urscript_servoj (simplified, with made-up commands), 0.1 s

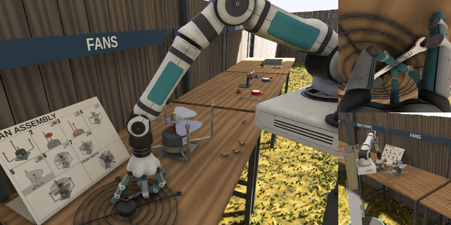R joints -60 56 88 0 36 -127, 349 510 12, 0 0 -100, -99 -11 0, 11, tips 0 -14 131, 102 -33 138, 7 11 132, -8 12 132, -102 -33 138. Torso joints 791. Base. Camera -227 779 526, 78 -51 -35, -57 -82 -6
servoj([-1.0523, 0.9853, 1.5325, 0.0062, 0.6227, -2.2090])
rq_move(237)
set_thumb([0.000, -0.014, 0.131])
set_index([0.102, -0.033, 0.138])
set_middle([0.007, 0.011, 0.132])
set_ring([-0.008, 0.012, 0.132])
set_little([-0.102, -0.033, 0.138])
set_torso([0.791])
set_base([0.000, 0.000, 0.0000])

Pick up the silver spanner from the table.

servoj([-1.0520, 0.9864, 1.5319, 0.0068, 0.6226, -2.2097])
rq_move(230)
set_thumb([0.000, -0.017, 0.131])
set_index([0.103, -0.033, 0.137])
set_middle([0.009, 0.013, 0.132])
set_ring([-0.009, 0.013, 0.132])
